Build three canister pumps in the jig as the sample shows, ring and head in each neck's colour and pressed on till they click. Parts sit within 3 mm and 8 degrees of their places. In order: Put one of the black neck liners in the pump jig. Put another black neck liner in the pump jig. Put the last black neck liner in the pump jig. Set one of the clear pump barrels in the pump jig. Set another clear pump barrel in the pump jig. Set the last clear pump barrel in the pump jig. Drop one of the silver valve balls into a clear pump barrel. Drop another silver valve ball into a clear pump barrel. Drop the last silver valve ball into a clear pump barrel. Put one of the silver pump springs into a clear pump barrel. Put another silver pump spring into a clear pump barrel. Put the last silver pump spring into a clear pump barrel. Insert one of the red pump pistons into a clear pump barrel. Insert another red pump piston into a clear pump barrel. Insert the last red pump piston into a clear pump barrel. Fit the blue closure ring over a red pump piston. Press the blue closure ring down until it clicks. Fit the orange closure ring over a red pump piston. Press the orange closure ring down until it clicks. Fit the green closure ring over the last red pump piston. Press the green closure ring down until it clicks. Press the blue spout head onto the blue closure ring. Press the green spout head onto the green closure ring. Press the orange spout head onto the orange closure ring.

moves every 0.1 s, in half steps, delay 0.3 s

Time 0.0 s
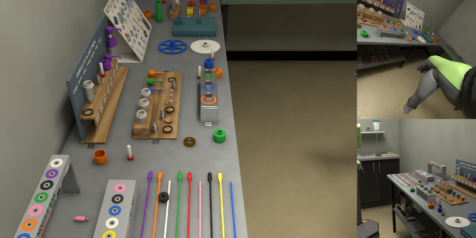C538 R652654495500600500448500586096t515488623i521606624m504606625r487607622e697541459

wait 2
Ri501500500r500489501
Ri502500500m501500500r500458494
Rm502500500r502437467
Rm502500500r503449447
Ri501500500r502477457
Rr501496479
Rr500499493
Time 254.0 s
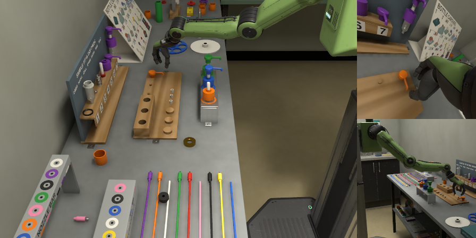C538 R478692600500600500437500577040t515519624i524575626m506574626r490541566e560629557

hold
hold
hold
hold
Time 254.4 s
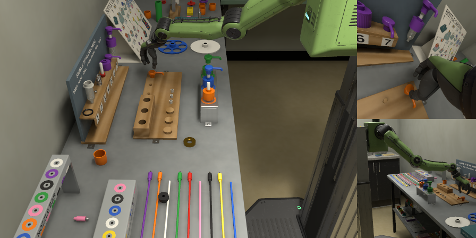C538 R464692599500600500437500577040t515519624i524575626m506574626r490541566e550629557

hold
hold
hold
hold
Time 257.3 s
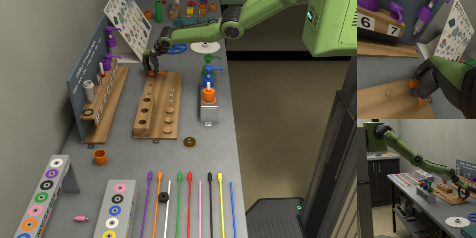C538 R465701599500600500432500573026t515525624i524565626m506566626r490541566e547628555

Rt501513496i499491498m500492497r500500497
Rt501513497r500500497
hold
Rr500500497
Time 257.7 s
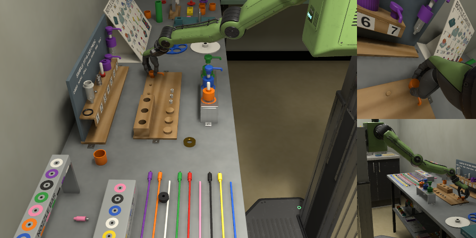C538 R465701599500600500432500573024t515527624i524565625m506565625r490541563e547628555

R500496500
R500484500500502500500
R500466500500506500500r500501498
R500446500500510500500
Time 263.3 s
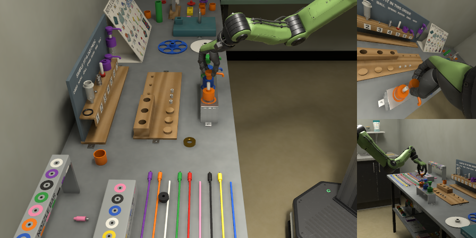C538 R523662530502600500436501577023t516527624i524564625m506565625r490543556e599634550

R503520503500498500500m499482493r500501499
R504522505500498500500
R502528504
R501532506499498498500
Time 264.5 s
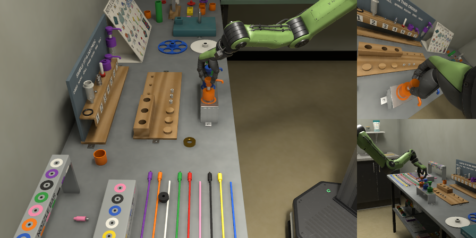C538 R523669529502600499432502574021t516527624i524563625m505564625r490543555e601636549

Rt500498500i500502500m500502500
R503502501t500498500i500503500m500503500
R501488502499504498500t500497500i500504500m500504500
R500474500500508500500t500494500i500508500m501508500r500498504
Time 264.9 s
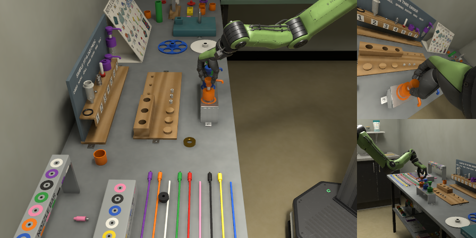C538 R523669528503600499432502573025t516525624i524564626m505565626r490543555e601636549

R500476500500506500500t499496500i500506500m501506500r500497506
Rt499499500r500498507
R500496500r500499506
Rr500500504
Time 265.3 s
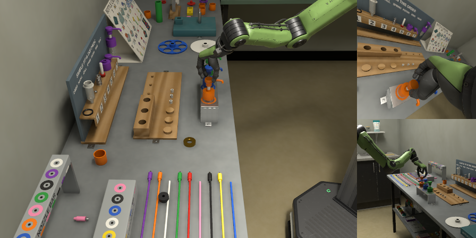C538 R523666528503600499434503575036t516520624i524571626m505571626r490542557e600636548

Rr500500503
hold
R508492499502494504500t500492500i499508499m500508499
R521476497506482508500t500484500i499516499m500516499
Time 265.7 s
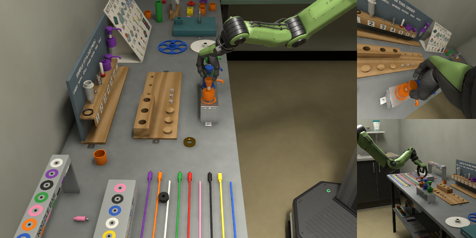C538 R523665529503600499434503575037t515521624i524573626m506573626r490541565e600635548

R531462497511472510500t500480500i500520500m500520500
R540456497513470514500i500514500
R544452496512470517500
R546450495513470518500
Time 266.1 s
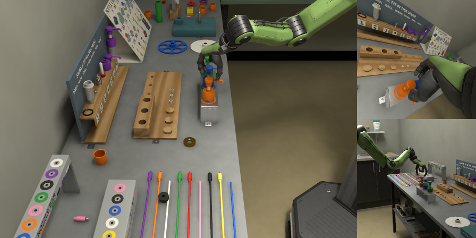C538 R525662528499600502428498570059t515510624i523584625m506584625r490541566e601636551

R546448495513470518500
R549446496512470521500
R547446497509474520500
R544452496506476519500
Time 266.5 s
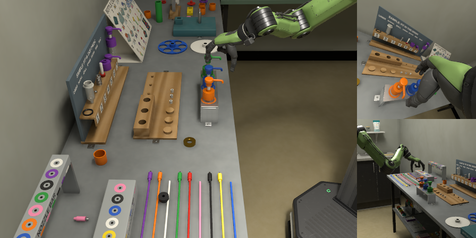C538 R533653528488599509417485554080t515499624i524594625m506594626r490541566e607634562

R532466494504482514500
hold
hold
hold
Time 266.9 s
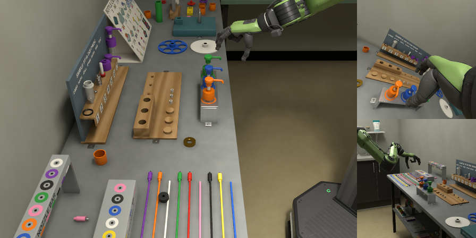C538 R543641528469594512412467534080t515499624i524594625m506594626r490541566e611624577

R500500500
hold
hold
hold
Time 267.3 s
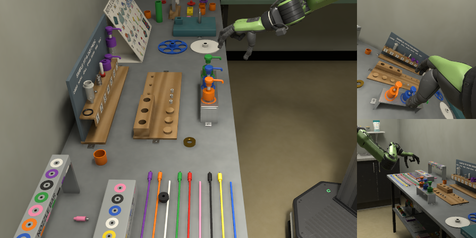C538 R544640527468594512412466532080t515499624i524594625m506594626r490541566e611622580

hold
hold
hold
hold
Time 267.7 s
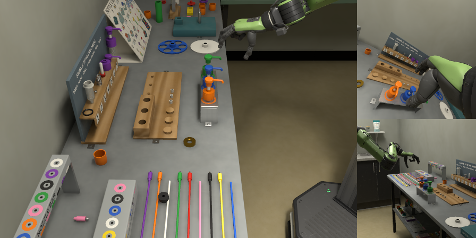C538 R544640527468594512412466533080t515499624i524594625m506594626r490541566e611622580

hold
hold
hold
hold
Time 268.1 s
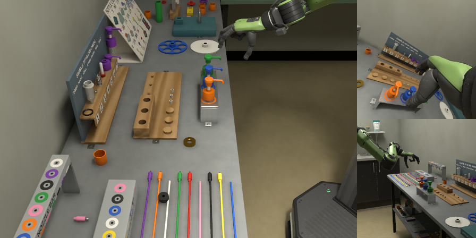C538 R544640527468594512412466533080t515499624i524594625m506594626r490541566e611622580

done
